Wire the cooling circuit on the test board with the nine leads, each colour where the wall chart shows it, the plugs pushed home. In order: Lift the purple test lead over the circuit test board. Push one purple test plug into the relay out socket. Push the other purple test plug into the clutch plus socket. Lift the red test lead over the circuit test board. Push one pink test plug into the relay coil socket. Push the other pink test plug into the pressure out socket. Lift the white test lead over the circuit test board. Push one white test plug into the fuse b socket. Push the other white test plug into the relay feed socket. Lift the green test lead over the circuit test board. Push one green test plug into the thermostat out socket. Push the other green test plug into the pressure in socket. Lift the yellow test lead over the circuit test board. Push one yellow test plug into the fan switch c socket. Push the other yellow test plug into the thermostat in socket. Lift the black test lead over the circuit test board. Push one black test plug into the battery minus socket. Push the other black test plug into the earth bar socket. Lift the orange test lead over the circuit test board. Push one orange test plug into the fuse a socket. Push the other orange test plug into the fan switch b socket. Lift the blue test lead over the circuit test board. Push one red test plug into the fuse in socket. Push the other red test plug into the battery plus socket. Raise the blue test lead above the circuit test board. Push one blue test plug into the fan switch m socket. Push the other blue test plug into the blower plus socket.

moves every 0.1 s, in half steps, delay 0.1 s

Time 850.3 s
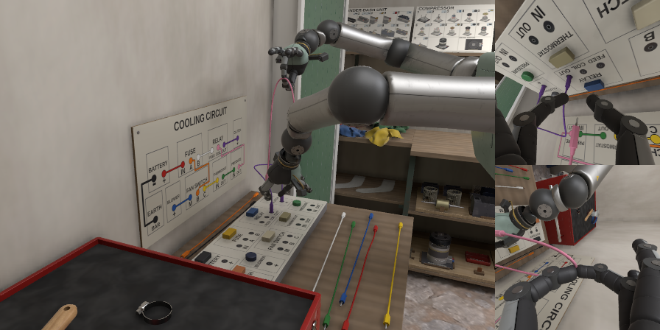C517 R525522526462541417483409463000t500491628i523578645m500505631r477578645e631507601 L521606519483584552410508457023t500521645i523398629m500480647r477397629e548521412

hold
hold
hold
hold
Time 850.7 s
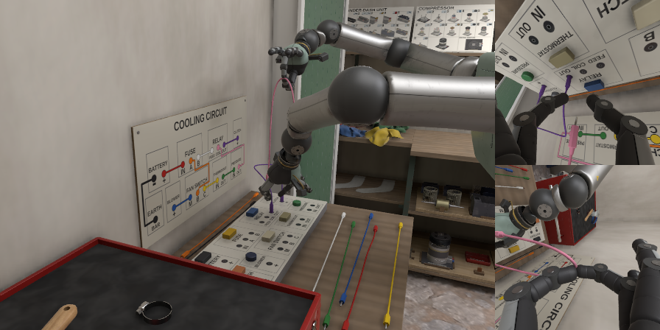C517 R525522526462541417483409463000t500491628i523578645m500505631r477578645e631507601 L521606519483584552410508457023t500521645i523398629m500480647r477397629e548521412

hold
L497492500501514499500
L492484503500528500500
L486482503500534500500
